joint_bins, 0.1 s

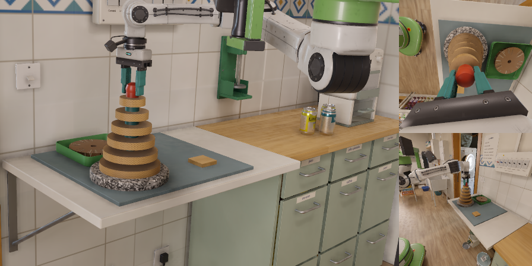R joints 1 103 -94 85 104 -87 135, 835 342 283, 0 0 -100, 79 61 0, 40. Torso joints 514. Base. Camera -682 730 586, 90 -36 -26, -35 -93 7

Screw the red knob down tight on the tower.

128 129 126 128 129 129 162 149 128 128 128 128
